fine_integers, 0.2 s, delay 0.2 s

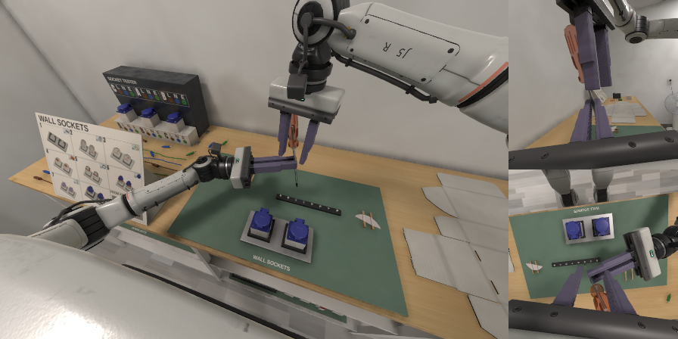R 478 31 257, 0 -2 -100, 26 97 -2, 46. L 497 27 209, 26 -95 16, -96 -26 3, 8. Base. Camera 146 25 545, 64 21 -74, 31 -95 0
47774,3063,25716,4110,31071,-269,4561,49733,2728,20948,12799,-9381,14662,758,0,0,0

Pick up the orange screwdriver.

49303,2680,24863,4244,31041,-380,4585,49366,2604,21190,12546,-9600,14866,0,-3,0,-5
